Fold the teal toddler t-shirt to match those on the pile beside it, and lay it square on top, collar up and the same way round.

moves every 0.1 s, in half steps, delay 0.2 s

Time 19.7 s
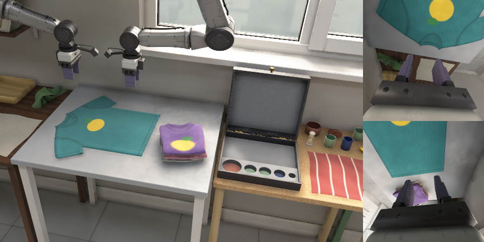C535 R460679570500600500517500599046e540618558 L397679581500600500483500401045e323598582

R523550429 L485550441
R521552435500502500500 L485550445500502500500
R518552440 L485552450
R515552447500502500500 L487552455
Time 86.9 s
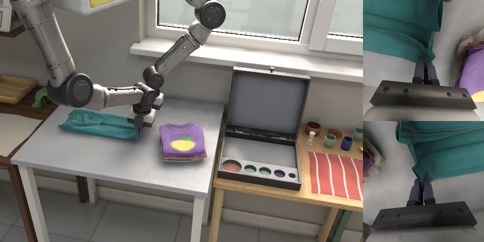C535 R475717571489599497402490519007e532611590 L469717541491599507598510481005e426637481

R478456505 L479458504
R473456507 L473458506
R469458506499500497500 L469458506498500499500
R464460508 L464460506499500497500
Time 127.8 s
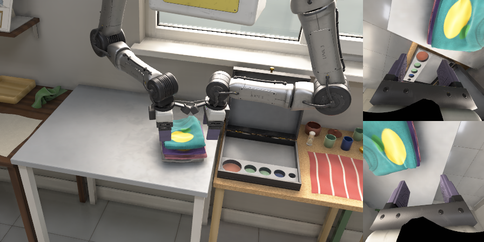C535 R494686501505599511510510401071e441630559 L533686504494599509490491599070e614631480

R498478471496500500500 L509478471496500498500e508494477
R498472462494500499500 L510474463494500499500
R496470456494500499500 L513470457494500499500
R495468454494502499500 L513468457494500499500
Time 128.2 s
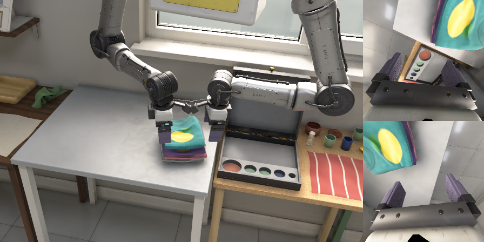C535 R494683497504599509510509401092e441631556 L534683501494600508490492599092e615630477

R495468454494502499500 L513466456
R496468454494500499500 L511468457496500500500
R497470457496500500500e512512474 L510472458494502499500
R498474466496500500500 L509476467
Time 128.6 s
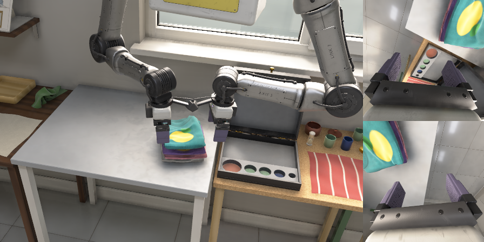C535 R492676487505600504509504401094e441633551 L537676491494600503490496599094e618628472

R497482477 L506482476496500498500
R498490486497500501500 L504490486
hold
hold
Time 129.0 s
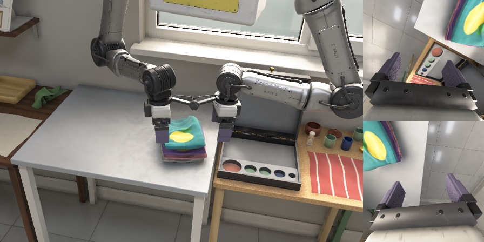C535 R492671480505600502510501400094e443635546 L538671485495600500490499600094e621626468

L500500500
hold
hold
hold
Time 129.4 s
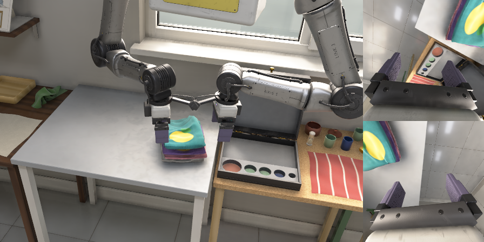C535 R492671480505600501509500400094e443635546 L539671484495600500490500600094e621626468

hold
hold
hold
hold
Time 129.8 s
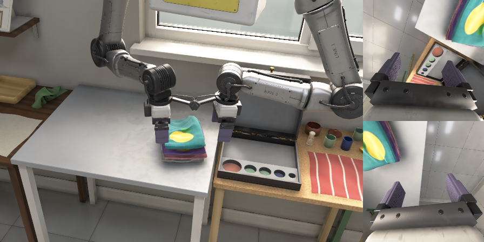C535 R492671480505600501509500400094e443635546 L539671484495600500490500600094e621626468

done
